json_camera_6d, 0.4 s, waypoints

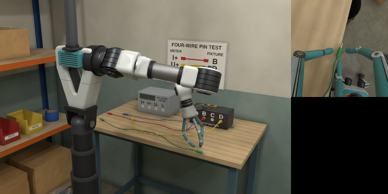R 270 240 1543, 28 96 6, -72 25 -65, 36, tips 0 -24 200, 21 12 199, -21 12 199. Base. Camera 716, 0 -96 -28
{"arm": {"position": [0.270, 0.240, 1.543], "rotation": [0.632, -0.141, -0.762, -0.721, 0.253, -0.645], "gripper": 0.036, "thumb": [0.000, -0.024, 0.200], "index": [0.021, 0.012, 0.199], "middle": [-0.021, 0.012, 0.199]}, "base": [0.000, 0.000, 0.000]}

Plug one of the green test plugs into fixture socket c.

{"arm": {"position": [0.275, 0.257, 1.539], "rotation": [0.789, 0.163, -0.593, -0.615, 0.219, -0.758], "gripper": 0.036, "thumb": [0.000, -0.024, 0.200], "index": [0.021, 0.012, 0.199], "middle": [-0.022, 0.012, 0.199]}, "base": [0.000, 0.000, 0.000]}
